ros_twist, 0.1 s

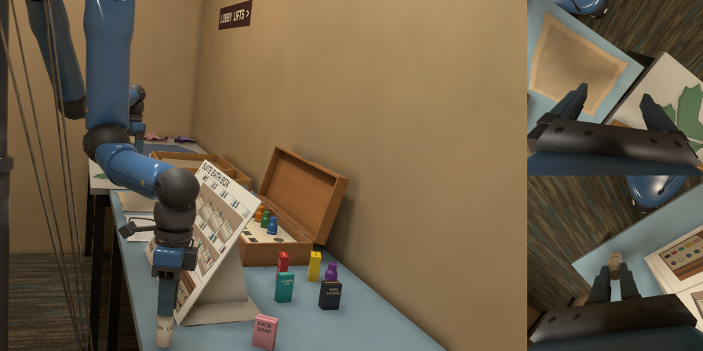R 62 -550 900, 0 0 -100, 68 74 0, 20. L 490 430 981, 0 0 -100, 0 100 0, 94. Base. Camera -420 -1286 1344, 67 72 -20, 74 -66 11

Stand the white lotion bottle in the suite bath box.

right_twist: {linear: {x: 0.009, y: -0.015, z: 0.109}, angular: {x: 0.00, y: 0.00, z: 0.00}}
right_gripper: {position: 0.017}
left_twist: {linear: {x: 0.000, y: 0.000, z: 0.000}, angular: {x: 0.00, y: 0.00, z: 0.00}}
left_gripper: {position: 0.094}
cmd_vel: {linear: {x: 0.000, y: 0.000}, angular: {z: 0.00}}
